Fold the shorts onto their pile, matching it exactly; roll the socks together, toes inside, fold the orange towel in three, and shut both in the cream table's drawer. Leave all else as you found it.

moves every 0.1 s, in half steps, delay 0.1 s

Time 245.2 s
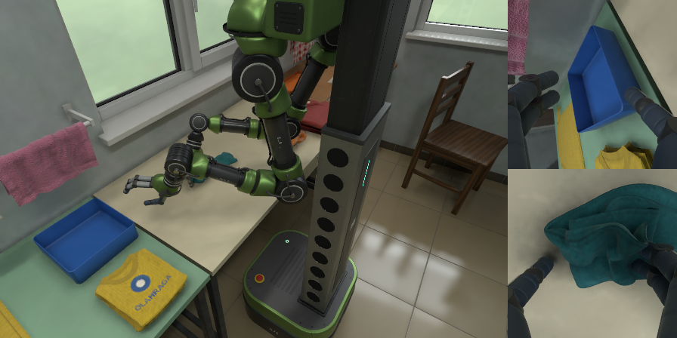C538 R433703494503600506545493589086t500448645i512551646m488551646e525655516 L399670429410544506544589514071t500544646i512456647m488457647e522658430

Rt500502500i500498500m500498500
Rt500507500i500495500m500494500
R503500499t500502500i500498500m500498500
R501500498t500509500i500492501m500491501
Rt500501500i500497500m500497500
Rt500506500i500495501m500494501
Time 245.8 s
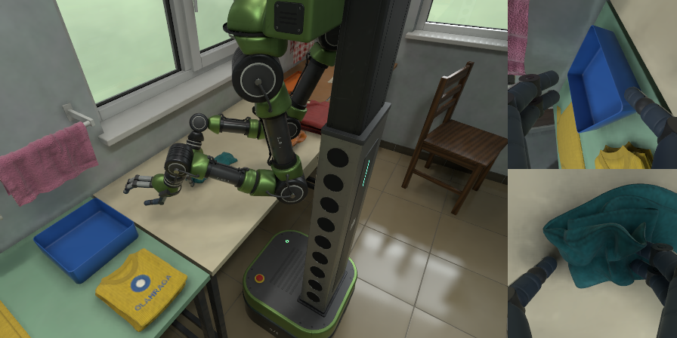C538 R433703494503600507545493589076t500455646i512548646m488548646e525655516 L399670430410544506544589514071t500544646i512456647m488457647e522658430

Rt500499500i500496500m500497500
Rt500503500i500497500
Rt500501500i500496500m500496500
R501502498t500503500i500498500m500498500
Rt500508499i500493500m500493500
Rt500502500i500495500m500495500
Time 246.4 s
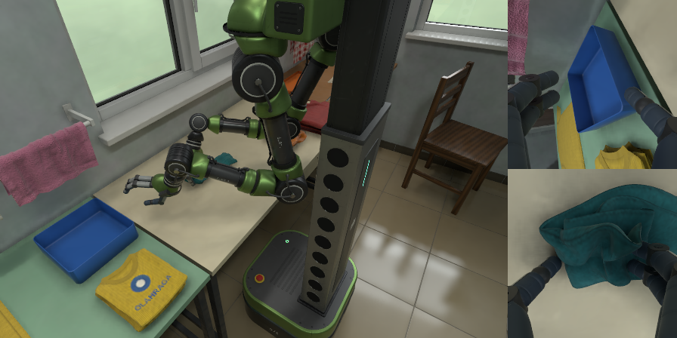C538 R433703494503600507545493589071t500458646i512546646m488546646e524655516 L399670430410544506544589514071t500544646i512456647m488457647e522658430

R501500498t500502500i500495500m500495500
Ri500495500m500495500
R501502498500500500500t500503500i500495500m500495500
R501502498i500495500m500495500
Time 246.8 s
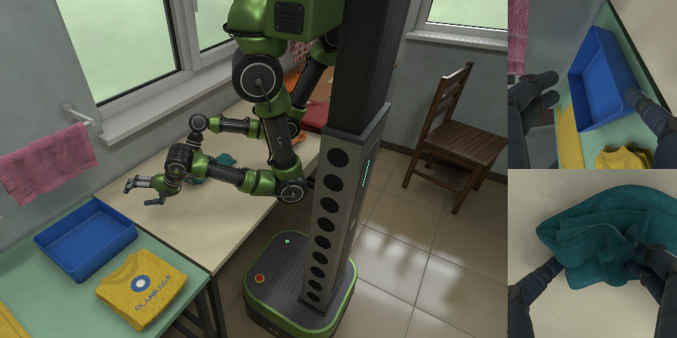C538 R433703494503600507545493589063t500461645i512542646m488541646e524654516 L399670430410544506544589514071t500544646i512456647m488457647e522658430

Rt500505500i500495500m500495500
R501502498500500500500t500503500i500495500m500495500
Rt500504500i500495500m500495500
R502502497500500500500t500503500i500495500m500495500
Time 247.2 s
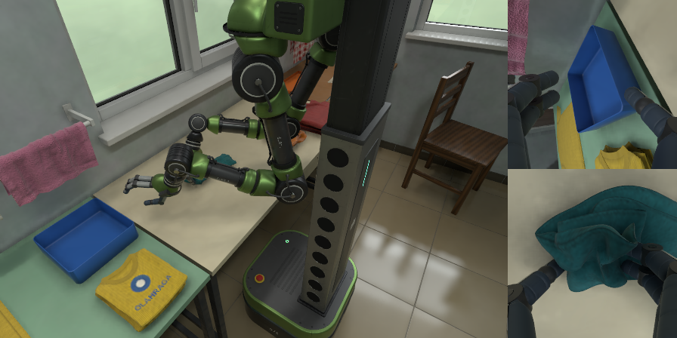C538 R432703494503600508545492589057t500465645i512539646m488539646e524654516 L399670430410544506544589514071t500544646i512456647m488457647e522658430

R502502497500500500500t500505500i500491500m500495500
Ri500490500
R501500498500500500500t500505500m500491500
R499502497501500498500t500506499i500496500m500495500
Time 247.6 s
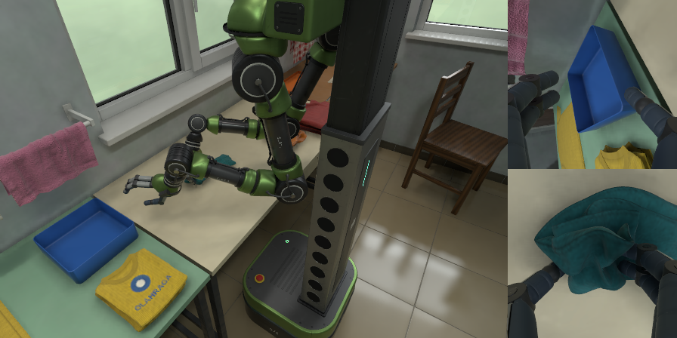C538 R432703493504600508545491589048t500470645i512534646m488535646e523654515 L399670430410544506544589514071t500544646i512456647m488457647e522658430

Rt500517495i500488498m500487498
R500502496503500499500t500526490i500480495m500480495
Rt500525489i500478494m500478494
Rt500519492i500481495m500482495
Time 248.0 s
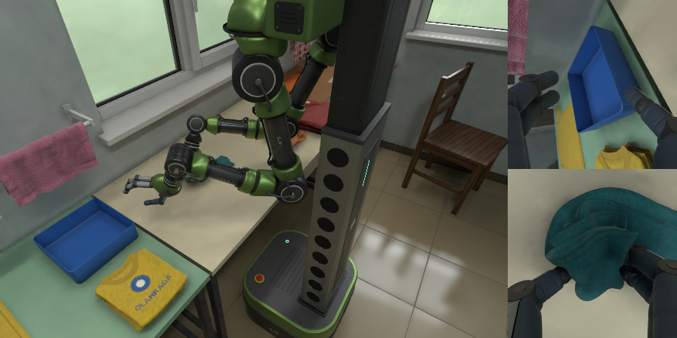C538 R432703493505599510545489589010t500492638i512519643m488519643e523654515 L398670430410544506544589514071t500544646i512456647m488457647e522658430

R501500498501500498500t500511497i500487497m500487497
R501500498503500499500t500508499i500490498m500490498
R499500497504500498500i500490498
R501500498504500498500t500510496i500488497m500488497
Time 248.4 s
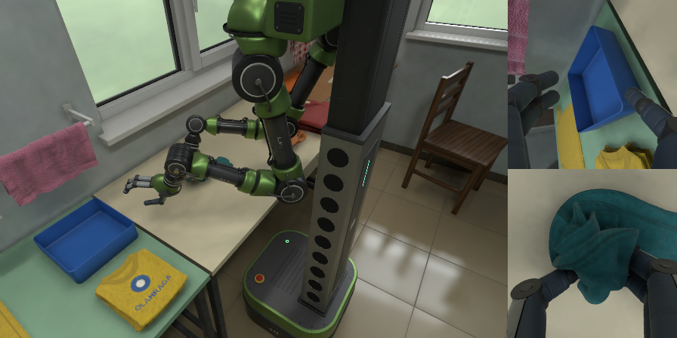C538 R432703493505599512545487588008t500493640i512518644m488518644e522653514 L399669430410544506544589514071t500544646i512456647m488457647e522658430

R501500498504500498500t500513494i500485495m500486495
R501500498504500498500t500514493i500484494m500484494
R501500498504500498500m500485495
R501500498503500499500t500513494i500485495
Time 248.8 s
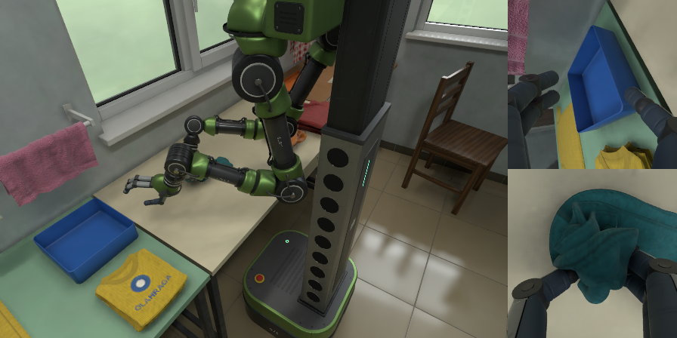C538 R432703492507599514545484588007t500493640i512517645m488517645e521653514 L399670430410544506544589514071t500544646i512456647m488457647e522658430

Rm500486495
Ri500486495m500486495
Rt500514493i500484494m500485494
Rt500516492i500483494m500483494
hold
Ri500482493
Rt500516492m500482493
Rt500517491
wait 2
R501496498497500501500
R500490496494500503500
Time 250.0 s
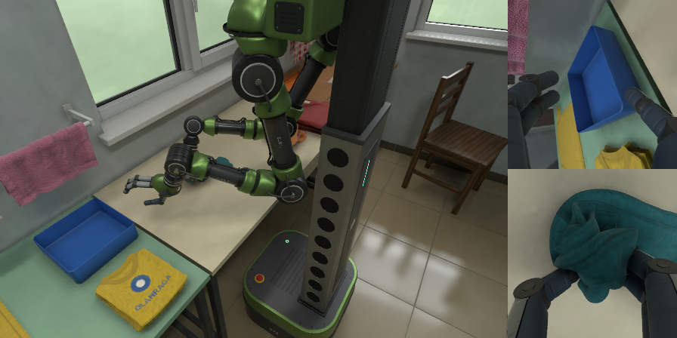C538 R432703492507599515545483588006t500493641i512517645m488517645e520653513 L399670430410544506544589514071t500544646i512456647m488457647e522658430

R500482496490502506500
R499474497488502509500
R499470497485504510500
R498470499483504509500
